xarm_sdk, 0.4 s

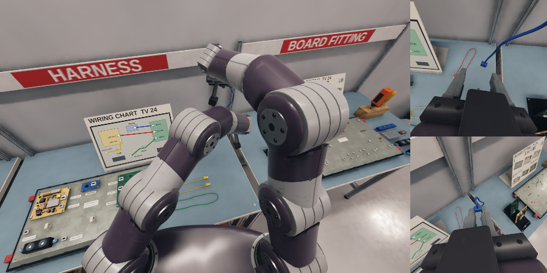R 589 -92 474, 66 -29 -70, -26 -95 15, 17. L 585 -88 256, 68 21 -70, 20 -97 -10, 57. Base. Camera 21 -2 828, 65 -1 -76, -1 -100 0
right.set_servo_cartesian([588.9, -92.2, 473.6, 167.6, -44.5, -6.3])
right.set_gripper_position(151)
left.set_servo_cartesian([585.2, -87.6, 255.6, -171.6, -44.9, 5.5])
left.set_gripper_position(515)
base.move(0.0, 0.0, 0.0)

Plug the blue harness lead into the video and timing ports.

right.set_servo_cartesian([588.8, -91.9, 473.7, 167.5, -44.5, -6.3])
right.set_gripper_position(0)
left.set_servo_cartesian([589.6, -86.1, 250.0, -172.0, -43.2, 5.8])
base.move(0.1, 0.0, 0.0)
